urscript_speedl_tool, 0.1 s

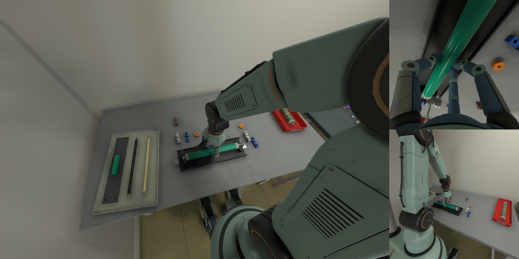R 78 551 272, -1 100 0, -23 0 97, 19, tips 0 -39 149, 7 2 145, -6 2 145. Base. Head -14 56. Camera 591, 0 83 56, 100 0 0

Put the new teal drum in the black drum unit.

speedl(in_tool([0.000, 0.000, 0.000, 0.00, 0.00, 0.00]), a=5)
rq_move(248)
set_thumb([0.000, 0.000, 0.000])
set_index([0.000, 0.000, 0.000])
set_middle([0.000, 0.000, 0.000])
set_base([0.000, 0.000, 0.00])
set_head([0.00, 0.00])
